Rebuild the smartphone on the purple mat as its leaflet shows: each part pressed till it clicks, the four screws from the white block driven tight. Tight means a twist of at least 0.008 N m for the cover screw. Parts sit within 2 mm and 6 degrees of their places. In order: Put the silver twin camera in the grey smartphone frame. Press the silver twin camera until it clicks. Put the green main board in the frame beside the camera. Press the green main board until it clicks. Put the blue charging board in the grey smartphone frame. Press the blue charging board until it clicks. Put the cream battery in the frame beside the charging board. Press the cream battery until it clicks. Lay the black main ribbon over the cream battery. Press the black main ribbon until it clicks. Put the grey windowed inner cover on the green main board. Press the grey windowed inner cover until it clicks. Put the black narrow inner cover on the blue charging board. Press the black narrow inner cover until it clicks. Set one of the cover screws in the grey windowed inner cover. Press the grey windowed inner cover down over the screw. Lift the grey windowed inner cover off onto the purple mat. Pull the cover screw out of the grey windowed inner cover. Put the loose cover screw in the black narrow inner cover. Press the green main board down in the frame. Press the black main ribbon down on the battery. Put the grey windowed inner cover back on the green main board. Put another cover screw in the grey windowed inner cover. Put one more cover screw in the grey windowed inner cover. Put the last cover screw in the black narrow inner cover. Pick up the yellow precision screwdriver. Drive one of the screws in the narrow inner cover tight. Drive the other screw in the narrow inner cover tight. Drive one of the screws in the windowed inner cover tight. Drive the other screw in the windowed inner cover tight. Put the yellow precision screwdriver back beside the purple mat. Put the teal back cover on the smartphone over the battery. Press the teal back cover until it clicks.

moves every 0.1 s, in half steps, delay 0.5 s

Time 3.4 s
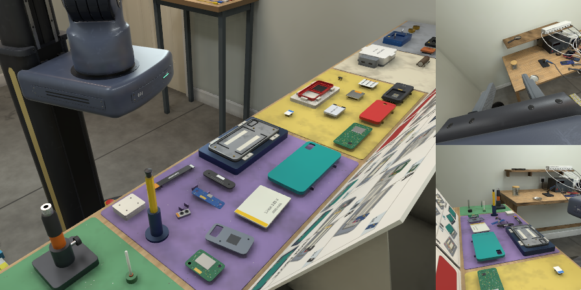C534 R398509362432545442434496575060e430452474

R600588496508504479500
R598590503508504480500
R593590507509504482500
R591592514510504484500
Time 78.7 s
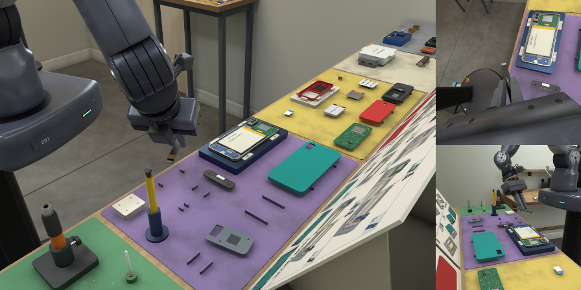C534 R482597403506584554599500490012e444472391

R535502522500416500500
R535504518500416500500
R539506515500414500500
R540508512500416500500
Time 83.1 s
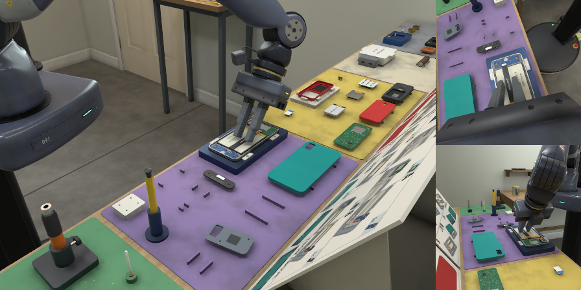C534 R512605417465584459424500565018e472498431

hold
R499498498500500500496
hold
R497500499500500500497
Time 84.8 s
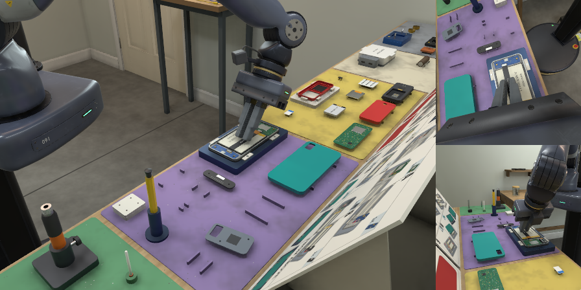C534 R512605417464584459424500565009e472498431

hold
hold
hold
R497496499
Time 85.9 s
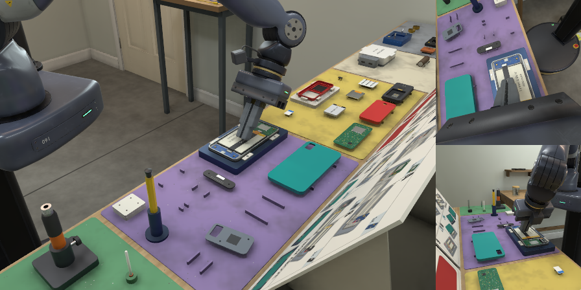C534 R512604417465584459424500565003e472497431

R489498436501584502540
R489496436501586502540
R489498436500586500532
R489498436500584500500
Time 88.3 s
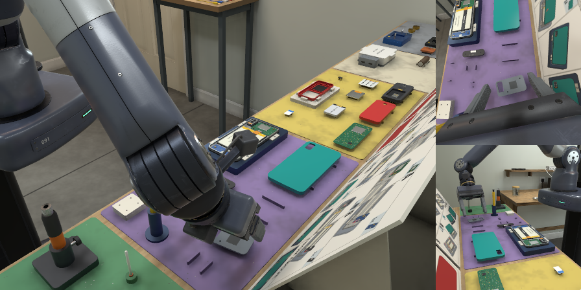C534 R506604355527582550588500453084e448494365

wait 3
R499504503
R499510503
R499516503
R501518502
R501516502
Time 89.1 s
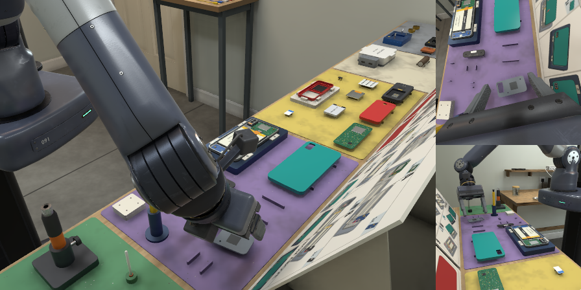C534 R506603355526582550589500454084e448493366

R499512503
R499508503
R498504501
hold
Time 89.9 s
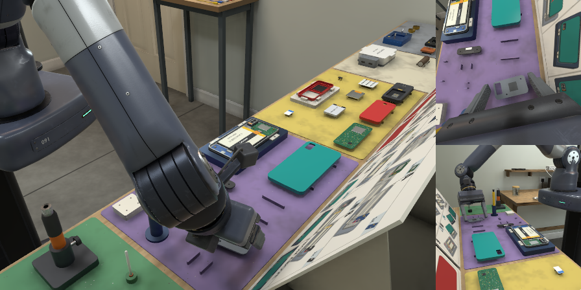C534 R506609356526582550589500454084e450497364

hold
R499498503500500500496
hold
R498498501500500500496
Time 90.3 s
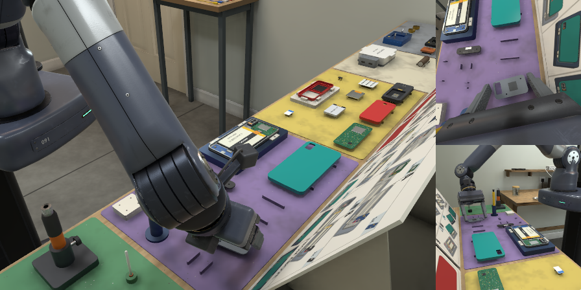C534 R506609356526582550589500454080e450497364

hold
R500498500500500500496
R498498501500500500505
hold
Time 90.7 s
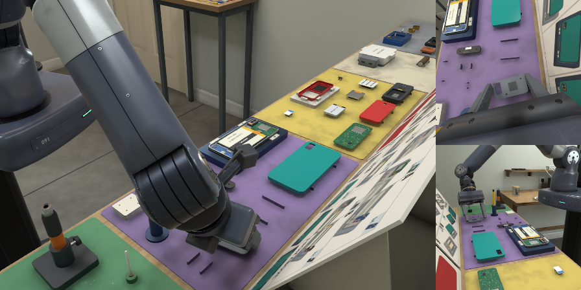C534 R506609356526582551589500454072e450497364

hold
hold
R500496500
R500492500
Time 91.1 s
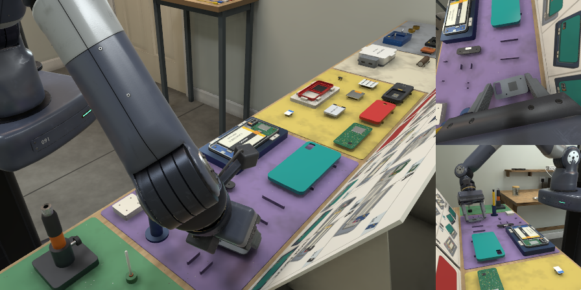C534 R506609356526582551589500454071e450497364

R499488503
R499486503
R504486507
R512486517499502498500
R527484537499504498500
R540478556500506500500
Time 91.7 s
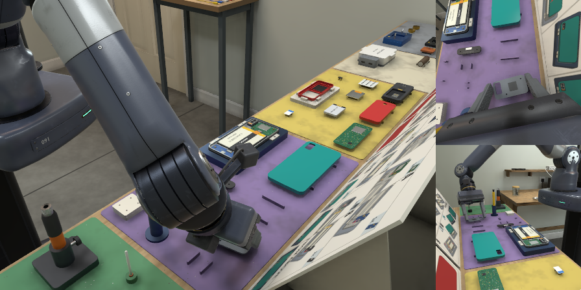C534 R506609356526582551589500454071e450497364

R549480577500508500500
R551482591500508500500
R545484599500508500500
R539486599500508500500
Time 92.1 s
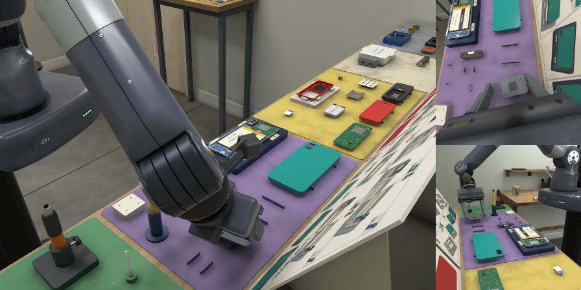C534 R508606358527582550588500453071e450495366

R532488603500508500500
R527492607499508498500
R518494606499508498500
R512496608502508499500
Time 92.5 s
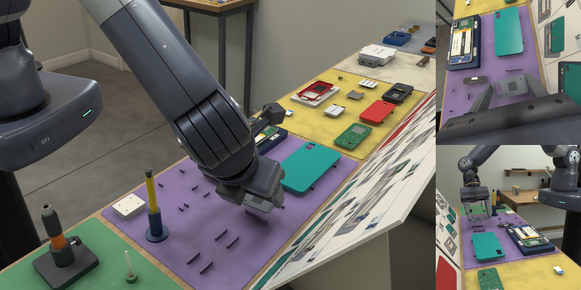C534 R518602374529582549586500448071e454490377

R504500608502506499500
R497502606500506500500
R490506598500508500500
R487508582500508500500
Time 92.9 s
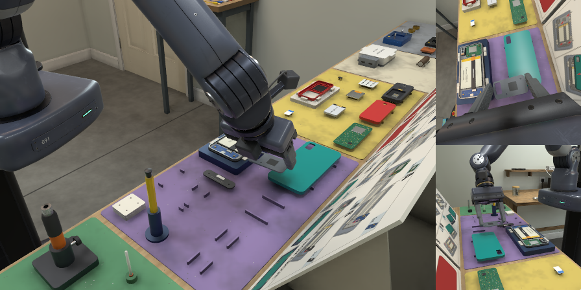C534 R525600397532583546582500443071e458485390

R487508557
R490506533501502497500
R494502513
R497498503500500500500
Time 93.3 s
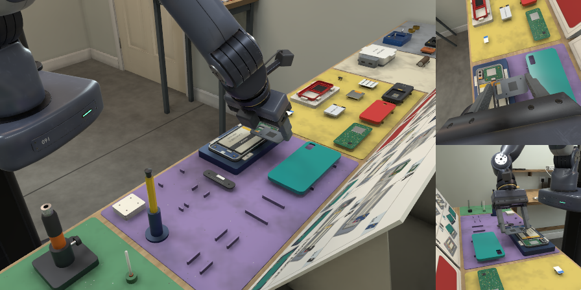C534 R527600421534583544579500439071e460482404

hold
hold
hold
hold
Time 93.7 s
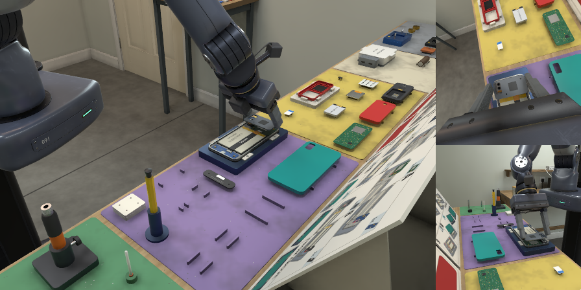C534 R525602434537582543576500435071e460481412

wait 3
R499502498
R499504498
R501506497
R501506497
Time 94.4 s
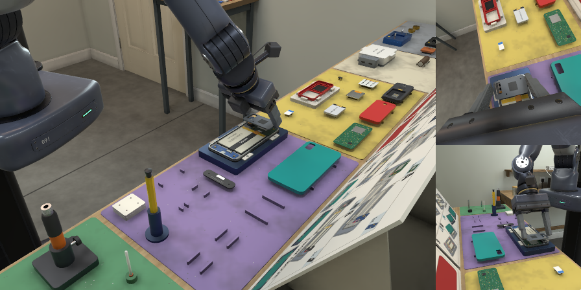C534 R524602435537583543576500435071e460481413

R500506500
R498506501
hold
R497502499
hold
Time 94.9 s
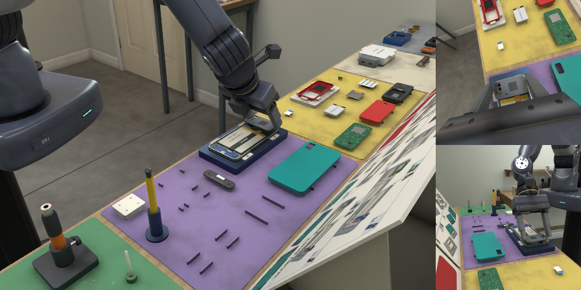C534 R525603435537583543576500435071e461482413

hold
R497500499500500500514
R497500499500500500506
hold
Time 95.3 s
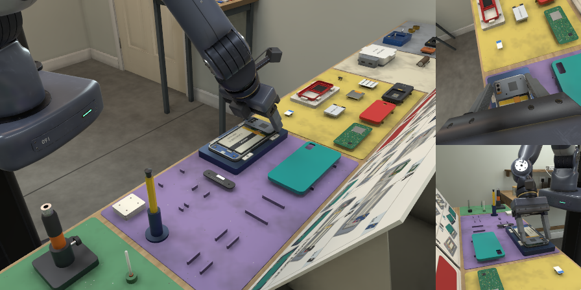C534 R525605435537583543576500435071e462483413

hold
R500496500
R500494500
R498492501
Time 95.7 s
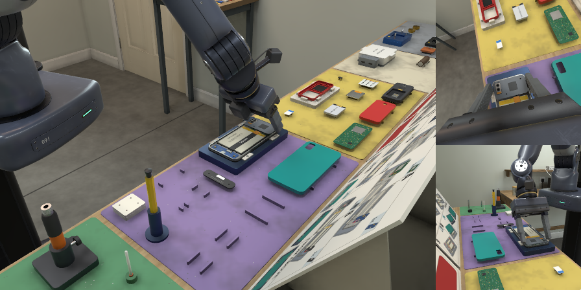C534 R525605434536583543576500435077e462483412

R497492499
R497492499
R497494499
hold
hold
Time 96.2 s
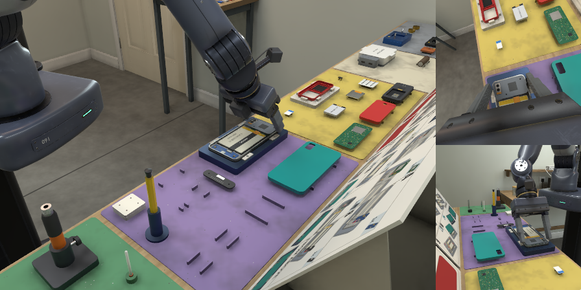C534 R525605435537583543576500435077e462483412

R497498499500500500496
hold
R498498501500500500496
R498498501500500500496
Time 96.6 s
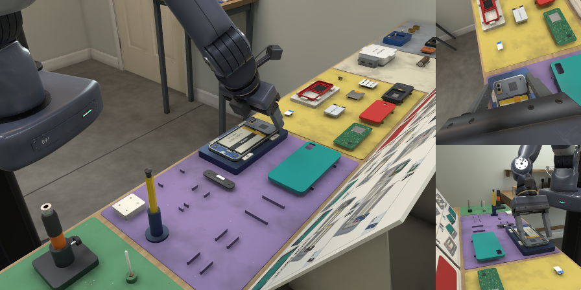C534 R525603435536583543576500435077e461482413

R499498498500500500496
R499498498499500498496
R497500499501500497496
R498500501502500499496
R497498499500500500496
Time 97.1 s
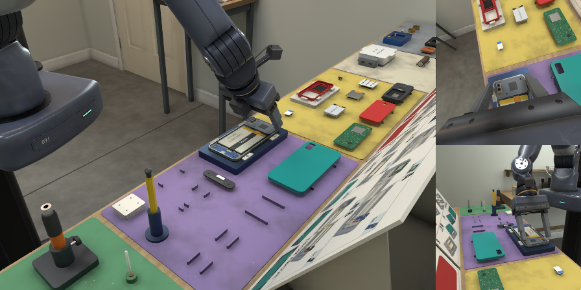C534 R525603435536583543576500435071e461482413

R498498501500500500496
R498498501500500500496
R497498499500500500496
R497498499500500500496
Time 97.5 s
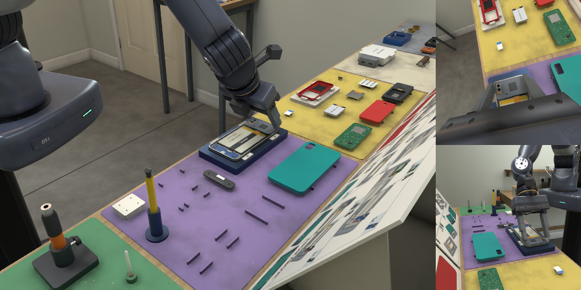C534 R525603434537582543576500435063e461482412

R497498499500500500496
R498498501500500500496
R497498499500500500496
R497500499500500500496
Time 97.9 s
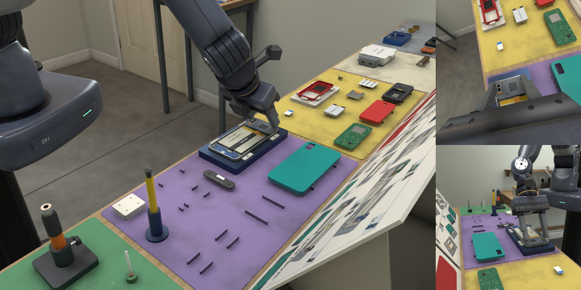C534 R525603435537582543576500435055e461482413

R499500498500500500496
R500498500500500500496
R498498501500500500496
R497498499500500500496
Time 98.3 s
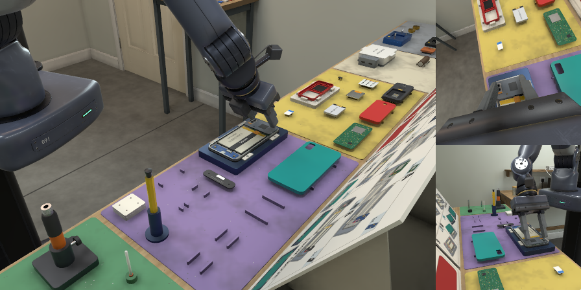C534 R525603435537582543576500435047e461482413

R497498499500500500496
R497498499500500500496
R498498501499500498496
R498498501499500498496
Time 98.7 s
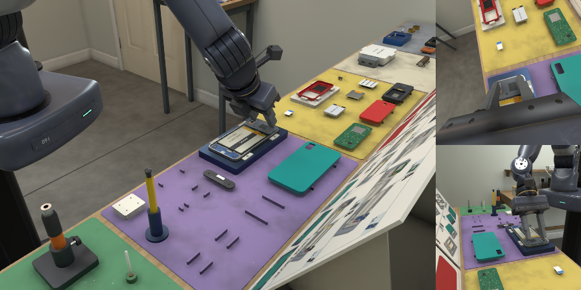C534 R525603434536582543576500435039e461482412

R497498499500500500496
R497498499500500500496
R497498499500500500496
R497498499500500500496
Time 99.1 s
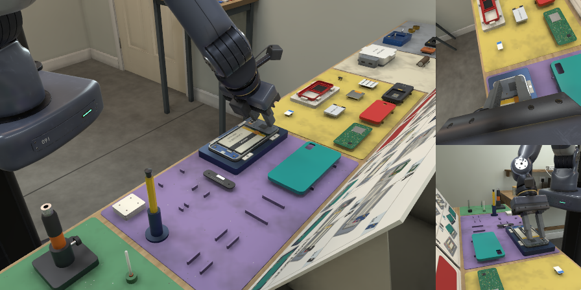C534 R525603434536583543576500435031e461482413

R499498498502500499496
R500498500502500499495
R498500501
hold
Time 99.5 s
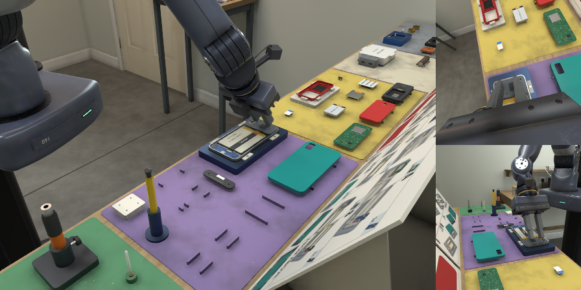C534 R525603435537582543576500435023e461482413

R497500497
R497502497
hold
R497504499
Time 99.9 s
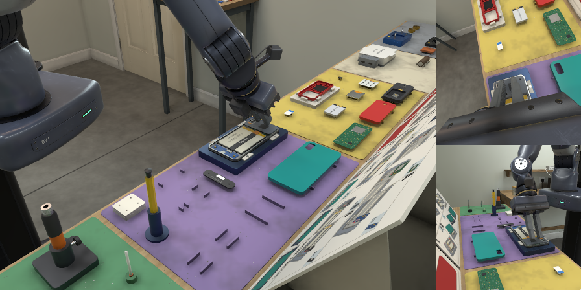C534 R525603434537582544576500435014e461482412

R497504499
R497502499
hold
R497500499
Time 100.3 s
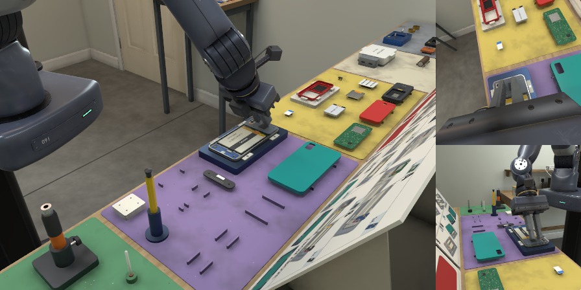C534 R525604434537582544576500435014e461482412

hold
hold
R497496499
R497490499
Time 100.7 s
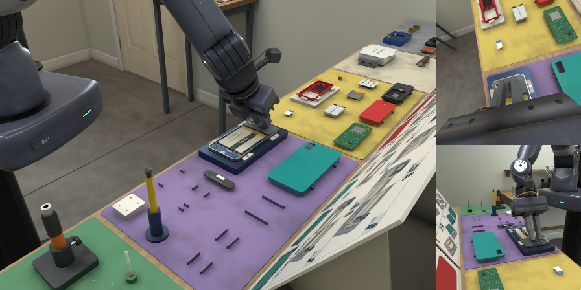C534 R525605434537582544576500435014e462483412

R494488494
R488488483498500501540
R477488461498500501540
R465488438500500500540
R452492419500500500540
R446496408500498500540
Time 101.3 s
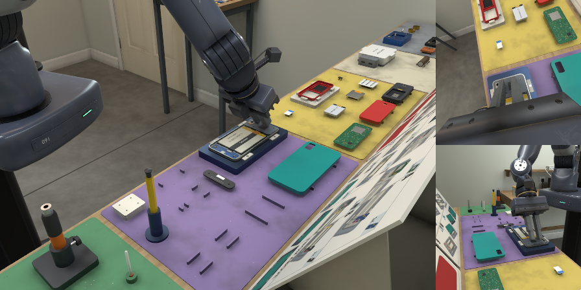C534 R525604434537582544576500435014e461482412

R445500404500500500540
R443504405499500503540
R448506412499500503540
R457508426498500501540
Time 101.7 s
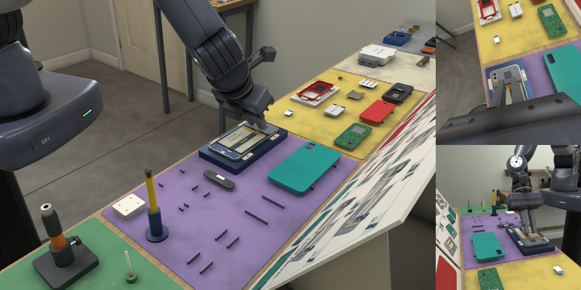C534 R520602426537583543576500435014e458479407

R468510447498500501539
R480508471
R492504488
hold
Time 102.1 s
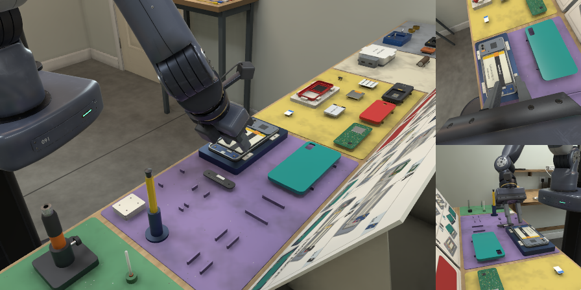C534 R509602405536583543576500435036e452478394

hold
hold
hold
R500504500
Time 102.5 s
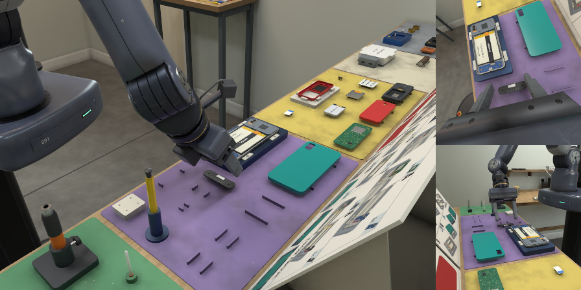C534 R502604393536583542576500436072e449478386

R499510498
R499514498
R499518498
R498518501
R498514501
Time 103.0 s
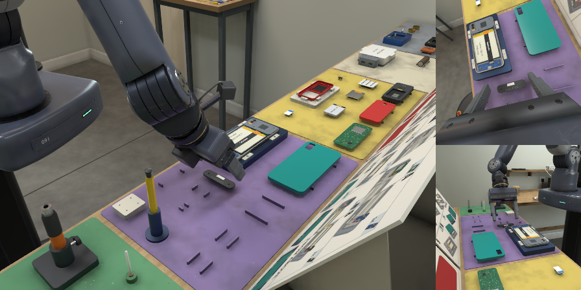C534 R502604392536583542576500435084e449479386

R500508500
R500504500
hold
hold
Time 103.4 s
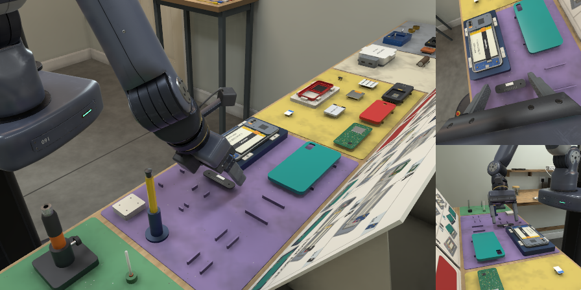C534 R502607392536583542576500435084e451481384

R498498501500500500496
hold
R498500501500500500496
R498500501500500500496
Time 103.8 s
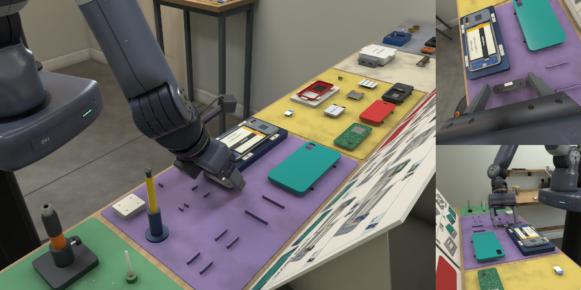C534 R502610392536583542576500435084e452483384

hold
R497498499500500500496
hold
R500498500500500500496
hold
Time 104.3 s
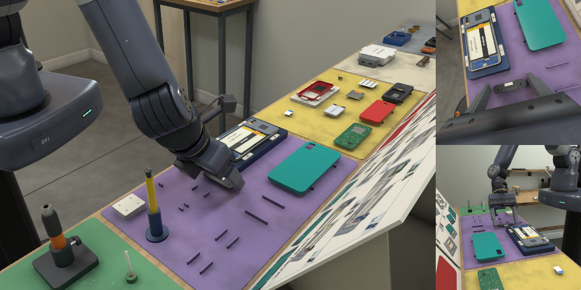C534 R502610392536583542576500435080e452483384

R498498501500500500496
hold
R498500501499500498505
hold
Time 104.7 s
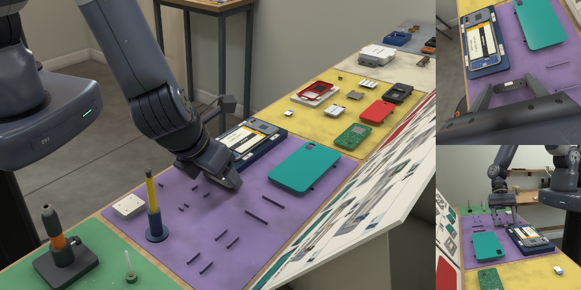C534 R502610392536583542576500435072e452483384

hold
R497496499
R497492499
R498488501
R499486503
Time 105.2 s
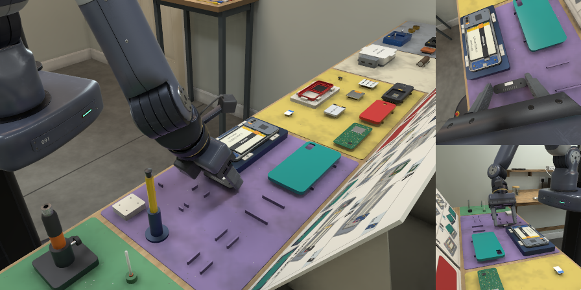C534 R502610392536583542576500435072e452483384

R500486506
R501486516
R506482536
R507478553
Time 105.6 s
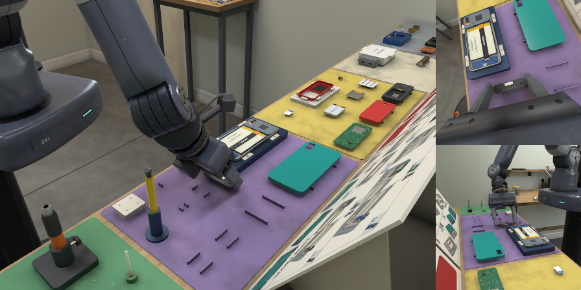C534 R502609392536583542576499435072e452482384

R508480563
R509486565502500499500
R507492546
R503498528
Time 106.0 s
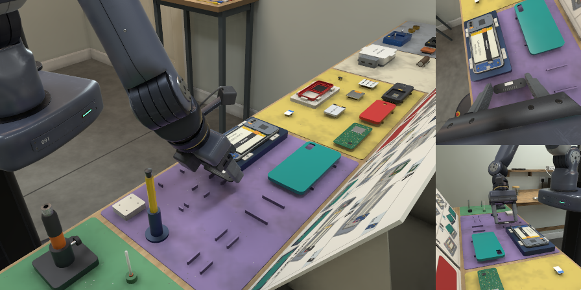C534 R502606394536583542576499436072e451480386

hold
R499500503
hold
hold
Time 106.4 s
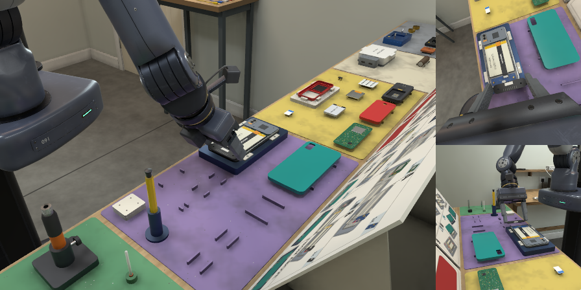C534 R504602407536583542576500435072e451476395

hold
hold
R498504501
R498508501500502500500
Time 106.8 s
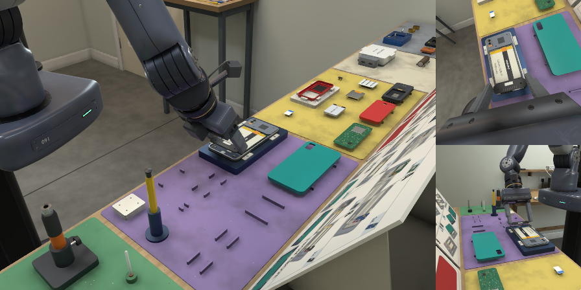C534 R505602410536583542576500435072e451476397

R498508501
R497506499
R497506499
R498504501
R498502501
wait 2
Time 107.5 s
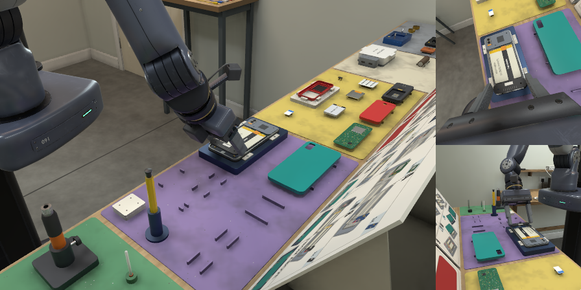C534 R505604410536583542576500435072e453477397

hold
R498498501500500500514
R500498500500500500506
hold
